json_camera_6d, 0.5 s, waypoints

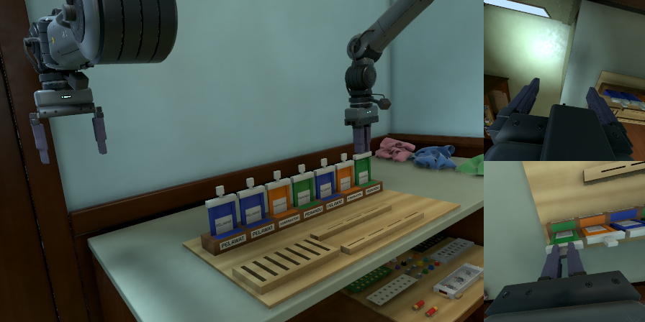R 359 -38 1037, 9 98 20, -82 19 -54, 16. L -331 -17 687, 9 98 20, 82 -19 54, 94. Base. Camera 349, -9 -98 -20
{"right": {"position": [0.359, -0.038, 1.037], "rotation": [0.567, 0.117, -0.816, -0.819, 0.188, -0.542], "gripper": 0.016}, "left": {"position": [-0.331, -0.017, 0.687], "rotation": [-0.565, -0.114, 0.817, 0.820, -0.187, 0.541], "gripper": 0.094}, "base": [0.000, 0.000, 0.000]}

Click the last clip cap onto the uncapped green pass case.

{"right": {"position": [0.361, -0.025, 1.039], "rotation": [0.567, 0.116, -0.815, -0.819, 0.188, -0.543], "gripper": 0.000}, "left": {"position": [-0.331, -0.017, 0.687], "rotation": [-0.564, -0.114, 0.818, 0.820, -0.187, 0.540], "gripper": 0.094}, "base": [0.000, 0.000, 0.000]}
